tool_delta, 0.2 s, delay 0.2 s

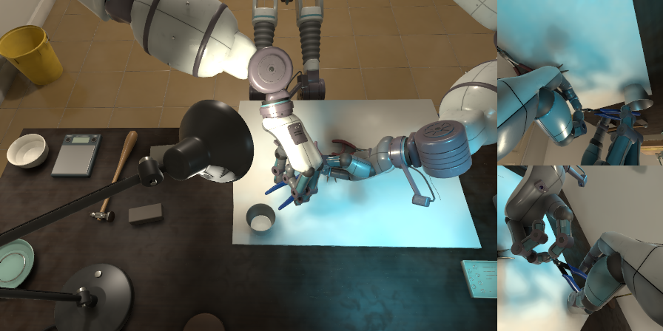R 60 638 306, -18 94 -30, 56 -15 -81, 30, tips 22 22 153, 22 90 155, 9 54 86. L 118 637 364, -99 2 11, -6 -94 -32, 0, tips 24 -48 133, 27 -69 135, 9 -54 85. Camera 741, -4 87 50, 100 5 0

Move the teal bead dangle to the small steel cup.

R500500499500500500485t500505500i500495499m500500500 L500500500t500499499i500502499m500500500
